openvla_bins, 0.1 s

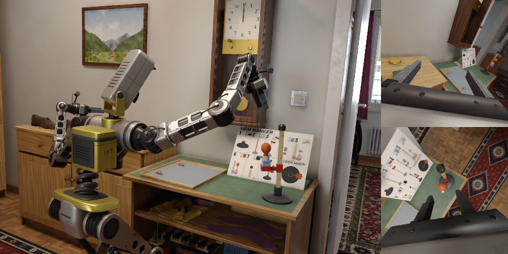R 314 -93 1482, 38 89 26, 25 17 -95, 54. L -514 -95 1942, 93 5 37, 36 13 -92, 110. Base. Camera 570, 4 -99 -16

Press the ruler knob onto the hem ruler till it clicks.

done
